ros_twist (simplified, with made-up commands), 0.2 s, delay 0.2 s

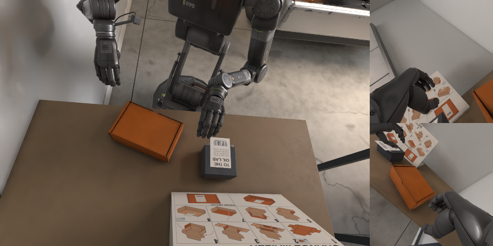R 434 -174 953, 10 5 -99, 88 47 11, 42, tips 15 18 125, 21 75 125, 4 75 126, -13 76 121, -27 78 109. L 509 191 956, 87 12 -47, -48 1 -88, 28, tips 15 -25 124, 21 -68 126, 4 -68 125, -12 -69 122, -27 -71 109. Base. Camera 783 179 1570, -42 -8 -90, -39 92 10

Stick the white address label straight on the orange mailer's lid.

right_twist: {linear: {x: -0.008, y: -0.008, z: 0.002}, angular: {x: 0.01, y: -0.01, z: 0.00}}
right_gripper: {position: 0.042}
right_thumb: {thumb_x: 0.000, thumb_y: 0.000, thumb_z: 0.000}
right_index: {index_x: 0.000, index_y: 0.000, index_z: 0.000}
right_middle: {middle_x: 0.000, middle_y: 0.000, middle_z: 0.000}
right_ring: {ring_x: 0.000, ring_y: 0.000, ring_z: 0.000}
right_little: {little_x: 0.000, little_y: 0.000, little_z: 0.000}
left_twist: {linear: {x: -0.008, y: -0.006, z: 0.006}, angular: {x: 0.00, y: 0.00, z: 0.00}}
left_gripper: {position: 0.028}
left_thumb: {thumb_x: 0.000, thumb_y: 0.000, thumb_z: 0.000}
left_index: {index_x: 0.000, index_y: 0.000, index_z: 0.000}
left_middle: {middle_x: 0.000, middle_y: 0.000, middle_z: 0.000}
left_ring: {ring_x: 0.000, ring_y: 0.000, ring_z: 0.000}
left_little: {little_x: 0.000, little_y: 0.000, little_z: 0.000}
cmd_vel: {linear: {x: -0.086, y: -0.106}, angular: {z: 0.43}}
